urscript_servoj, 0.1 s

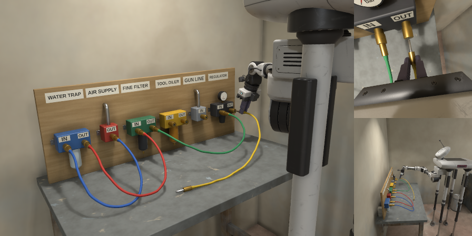R joints 76 96 -91 67 -80 72 -10, 786 -432 161, 35 0 -94, 0 -100 0, 14. Torso joints 635. Base. Camera -156 637 488, 79 -56 -24, -59 -81 -4
servoj([1.3341, 1.6823, -1.5851, 1.1724, -1.4033, 1.2481, -0.1693])
rq_move(222)
set_torso([0.635])
set_base([0.000, 0.000, 0.0000])

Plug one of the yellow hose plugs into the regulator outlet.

servoj([1.3095, 1.6808, -1.5864, 1.1372, -1.4027, 1.2517, -0.1799])
rq_move(254)
